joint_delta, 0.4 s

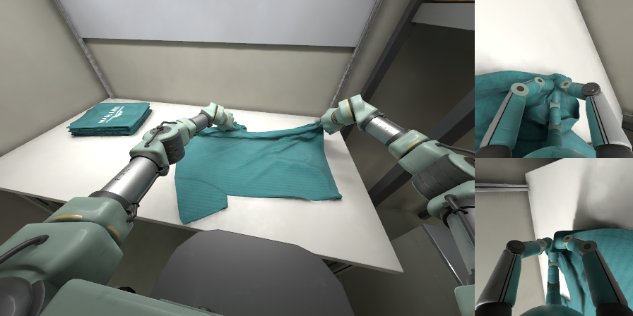R joints 82 30 -78 62 -147 65 54, 801 -259 97, 73 -2 -68, -57 53 -63, 1, tips 0 -10 143, 7 3 142, -8 3 142. L joints 80 14 -87 31 -118 40 5, 845 194 15, 74 -11 -67, 66 -13 74, 2, tips 0 10 144, 8 -4 143, -8 -2 143. Torso joints 260. Base. Camera 107 15 499, 70 14 -70, 19 -98 0

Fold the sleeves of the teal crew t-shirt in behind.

R500499500499500500500521t500522486i472485476m526486478 L497504496510492498513524t500475483i471516474m529514475 B500500500
